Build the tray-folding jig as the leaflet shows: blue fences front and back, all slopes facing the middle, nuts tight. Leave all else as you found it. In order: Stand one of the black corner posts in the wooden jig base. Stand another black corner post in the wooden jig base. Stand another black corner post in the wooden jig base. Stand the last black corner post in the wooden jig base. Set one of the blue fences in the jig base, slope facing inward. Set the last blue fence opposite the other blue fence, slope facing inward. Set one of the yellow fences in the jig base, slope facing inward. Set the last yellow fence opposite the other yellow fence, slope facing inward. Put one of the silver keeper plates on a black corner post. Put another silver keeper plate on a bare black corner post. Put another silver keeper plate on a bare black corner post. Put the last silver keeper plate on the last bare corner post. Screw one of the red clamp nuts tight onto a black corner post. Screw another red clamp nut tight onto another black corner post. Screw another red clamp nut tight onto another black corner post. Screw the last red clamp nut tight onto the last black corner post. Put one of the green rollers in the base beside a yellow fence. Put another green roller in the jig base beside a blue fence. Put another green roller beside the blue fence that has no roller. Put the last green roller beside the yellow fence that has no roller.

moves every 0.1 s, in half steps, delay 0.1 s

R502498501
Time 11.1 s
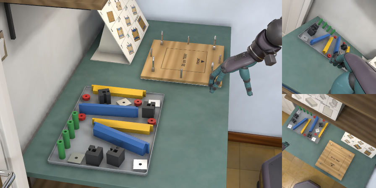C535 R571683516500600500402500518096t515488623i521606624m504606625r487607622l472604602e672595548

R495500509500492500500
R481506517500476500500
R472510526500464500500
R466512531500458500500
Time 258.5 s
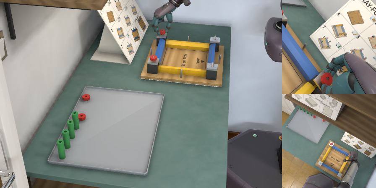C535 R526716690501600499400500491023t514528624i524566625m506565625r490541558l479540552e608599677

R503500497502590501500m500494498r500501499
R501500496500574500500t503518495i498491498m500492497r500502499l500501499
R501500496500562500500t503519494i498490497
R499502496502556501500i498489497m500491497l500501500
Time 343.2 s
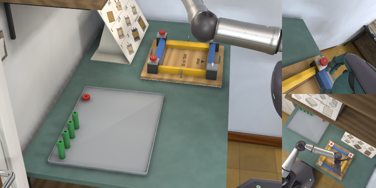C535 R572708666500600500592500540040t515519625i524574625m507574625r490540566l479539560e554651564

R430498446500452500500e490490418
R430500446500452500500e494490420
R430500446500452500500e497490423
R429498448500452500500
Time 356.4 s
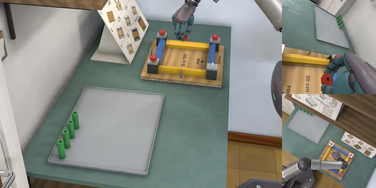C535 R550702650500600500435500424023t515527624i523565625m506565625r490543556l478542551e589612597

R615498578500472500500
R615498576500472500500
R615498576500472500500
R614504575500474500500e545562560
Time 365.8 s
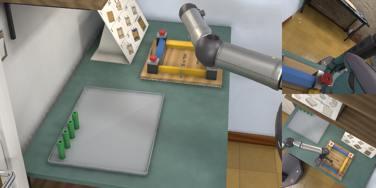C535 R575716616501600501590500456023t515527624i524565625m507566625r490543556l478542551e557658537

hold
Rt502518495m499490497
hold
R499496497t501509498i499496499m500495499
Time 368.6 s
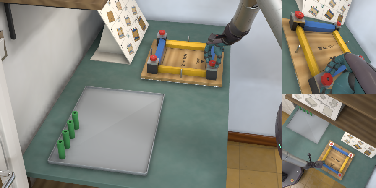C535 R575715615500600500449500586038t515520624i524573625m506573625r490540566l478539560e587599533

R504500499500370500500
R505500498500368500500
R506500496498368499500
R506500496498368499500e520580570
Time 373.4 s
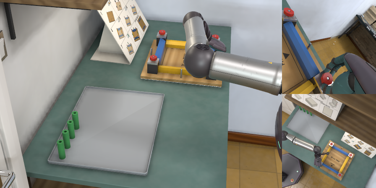C535 R575716616499600500595500532023t514529624i524567625m506568625r490543556l478542551e545656516

R501498498499632502500t503521493i498487496m500489496
R503496499499606502500
R501496498497564501500t503522493
Rt503519494i498489497m499490497
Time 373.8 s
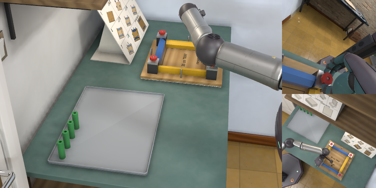C535 R575716616500600501591500459023t514529624i525566625m506567625r490543556l478542551e556658536

R501496496t503515496i498491498m499492498
Rt503514496
Rt502517495i497489497m500492497
Rt501513497i498492498m500494498
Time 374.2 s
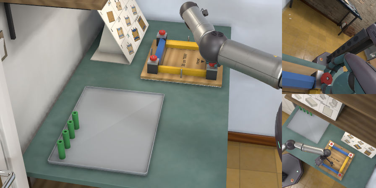C535 R574716616500600500586500449023t515528624i525566626m505567625r490543556l478542551e559657540

R501494498t500504499i500498499m500498499
R501492498502492501500t500499500i501501500m500502500
R501492498502470501500t500497500i501504500m500504500e474506470
R501494496502444501500t500494500i500505500m500505500
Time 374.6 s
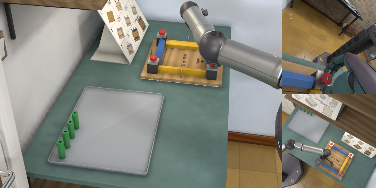C535 R574715616500600500587500451026t515527624i525568626m505568625r490543556l478542551e559657540

R501498496500412500500t500493500i499506500m500506500r500499502l500499501
R501498496500390500500t500495500i499504500m501503500r500498506l500498505e433502388
R501496496503374499500i499501500r500499504l500498504
R503496497503368499500r500499507l501499506
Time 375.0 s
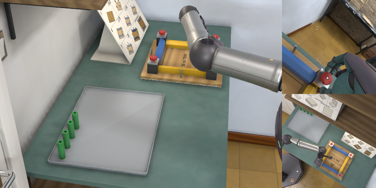C535 R574715616498600499600502500038t515520624i524574626m506574625r490541559l478540553e550657527

R504496495503366499500
R506496496503368497500r500499505l501500504e482420418
R506498496503378497500r500500502
R505498498505388498500r500500501
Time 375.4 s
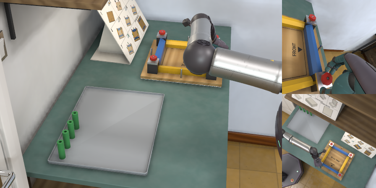C535 R574715615498600499578502563038t515520624i524573626m507574625r490540565l479539558e544649510

R505498498504400499500e558344522
R505498498503412499500
R504498499503424499500
R503498499503432499500
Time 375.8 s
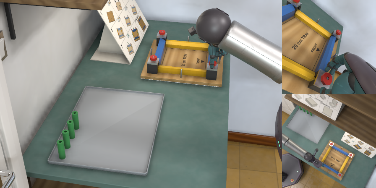C535 R575715615499600499522501598038t515520624i524573626m507574625r490540566l479539559e551625511

R503496499502438501500
R503494499502442501500
R502494501502442501500e620436563
R500494500503440499500
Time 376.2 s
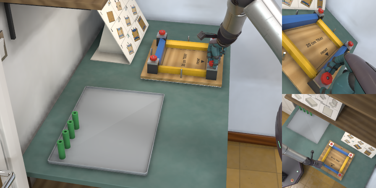C535 R575715615499600500487500599038t515520624i524573626m507574625r490540566l479539559e574603524

R498496499503432499500
R500496500502422501500
R502498501500404500500
R504498501500386500500
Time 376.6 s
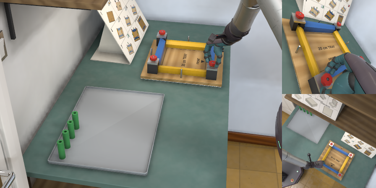C535 R575715615500600500449500586038t515520624i524573626m507574625r490540566l479539559e586599532

R504500499500374500500
R505500498500368500500
R505500498500366500500
R505500498500366500500
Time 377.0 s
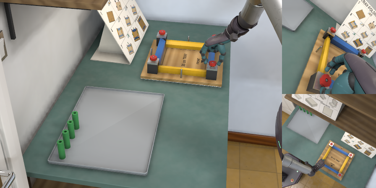C535 R574715616500600501408500539038t515520624i524573626m507574625r490540566l479539559e594605543

R505500498498366499500e514586570
R506500496498366499500
R504502495499366497500
R503502497499368497500
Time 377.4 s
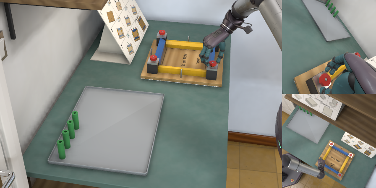C535 R575715616499600501411500454038t515520624i524573626m507574625r490540566l479539559e597617554

R503500497499398497500
R503498499498440499500
R503498497
hold
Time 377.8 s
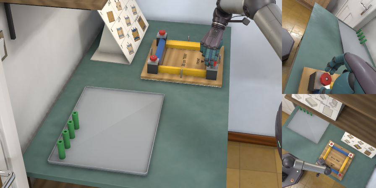C535 R575715616500600500448500415038t515520624i524573626m507574625r490540566l479539559e596630561

hold
hold
R501500498t500505500i500494500m500495500
R501502498500502500500
Ri500494500m500495500e492504497
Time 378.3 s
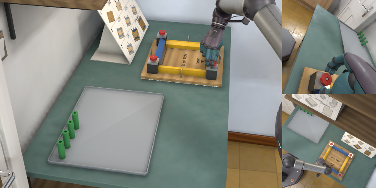C535 R575715616500600500449500414034t515522624i524570626m507571625r490540566l479539559e596631561

R501502498500504500500t500504500i500495500m500495500
Rt500504500i500499500m500495500
R503500499500506500500
R503500499502524501500t500507498i499494498m500497498
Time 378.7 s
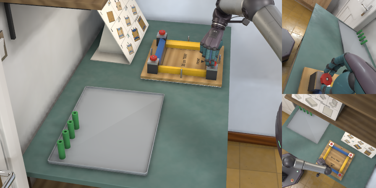C535 R575715616500600500447500415026t515526625i524567626m507567626r490540566l479539559e595632561

R503500499502550501500t502520494i498486496m499490496r500500498l500500498
R503498499500582500500t503531488i497481494m499485493r500500497
R503498497500606500500t503524492i497485496m499488496l501500497
R503498497500622500500r500500497e502412452
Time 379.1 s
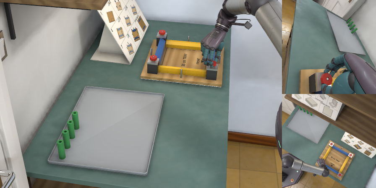C535 R575716616500600500429500430023t515528624i524565625m506566625r490540564l479539558e597626559

R501498496500630500500t503522493r500500497l501501498
R501498496500632500500t502520493i498487496m500490496l500500498
R503498497500632500500i498488496r500500497l500500498e482424430
R503498497500632500500t502520494i499489497m500492497l500500498
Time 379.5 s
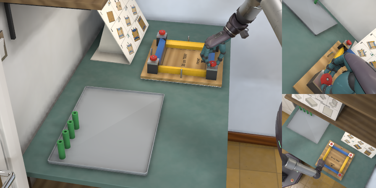C535 R575716616500600500400500496023t515527624i524565626m506565625r490540561l479540555e597612551

R503498497500632500500t502518495i499490497r500501497l500501498
R503498497501632498500t503518495m500493497l500501498
R502498494501628498500t503517495i498491497l500501498
R502498494501612498500r500501498
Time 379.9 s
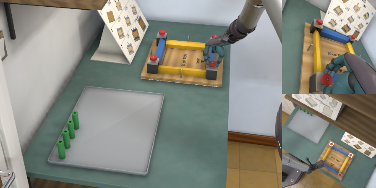C535 R575716616499600499432500574023t514527624i525564625m506566625r490541558l478541552e592601539

R502498494501592498500l500501499e438496447
R501498496501576498500t504520494i497488496m500489496r499501499e413520445
R501500496501568498500t504521494i497486496m500488496r499502499
R499500496501564498500t504521493i497485495
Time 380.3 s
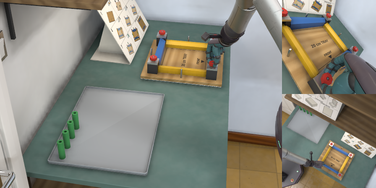C535 R575716615499600499481501598023t515529624i524566626m506567625r490542556l478542551e582600529

R499500496501564498500
R499498497501568498500
R499498497501576498500t502520494i498485496
R497498497499584497500
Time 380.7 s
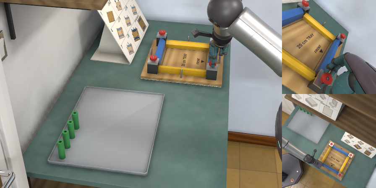C535 R575716615498600500520500598023t516528624i524566625m506566625r490543556l478542551e559615516

R497498497499596497500e421686458
R497498497499608497500t502518494i497488496m500491496
R497498497499620497500t502516495i497489497m500491497
R499498497499628497500t503515496i497490497m500492497
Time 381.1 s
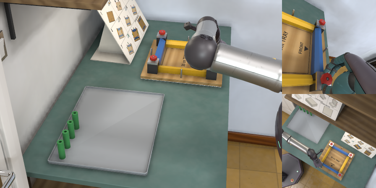C535 R575715616498600500570501572023t515528624i525565626m506566625r490543556l478542551e544644507

R499498497499632497500t503514496e529562593
R499498497498632499500
R498498499498632499500e565520630
R500498500496632501500i498488497
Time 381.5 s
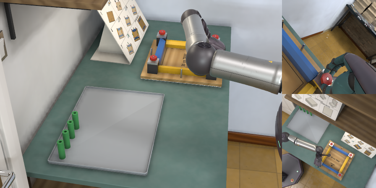C535 R575716616499600501600501504023t515528624i524566626m506567625r490543556l478542551e547657520

R501496498496606499500
R501496498496564501500t503516496m500491497
Ri498488496
R499496497499508502500
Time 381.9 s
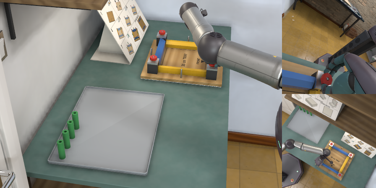C535 R575716616501600500587500451023t515528624i524566626m506566625r490543556l478542551e558658538

hold
Rt502515496i498489497m500492497
Rt501511497i498492498m500494498
R501494498t500503499i499498499m500498499
R501492498499492502500t500499500i500501500m500501500
R501492498499470502500t500497500i500503500m500503500e478506473
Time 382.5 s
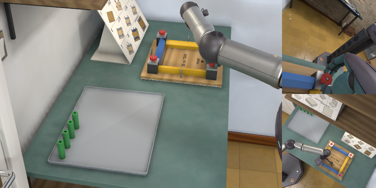C535 R575715616500600500586500449024t515527624i524566626m506567625r490543556l478542551e559657540

R499494497500444500500t500495500i500506500m500505500
R499498496500412500500t500493500i499507500m500507500r500499502l500499501
R501498496500390500500t500495500i499505500m500504500r500498506l501498505
R503496497503376499500t500498500i499501500r500498504l500498504e436488374
